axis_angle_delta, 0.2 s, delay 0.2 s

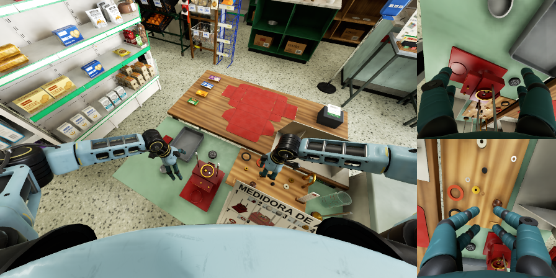R 353 -275 176, 1 0 -100, -95 30 -1, 22, tips 18 -19 131, 19 19 131, -19 18 131, -19 -20 131. L 397 137 160, -2 -25 -97, 100 -6 0, 112, tips 19 66 131, 19 -66 131, -19 -66 131, -19 66 131. Base. Camera 124 -2 801, 55 -1 -84, -2 -100 0

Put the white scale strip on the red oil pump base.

right position: -5.3 -9.9 0.8; rotation: 0.30 -0.02 -0.95 6.5; gripper: 2.2; thumb: 0.0 0.1 0.0; index: 0.0 0.0 0.1; middle: 0.0 0.0 0.0; ring: 0.0 0.0 0.0
left position: 0.0 0.0 0.0; rotation: 0.89 -0.46 0.03 0.1
base: 0.0 0.0 0.0
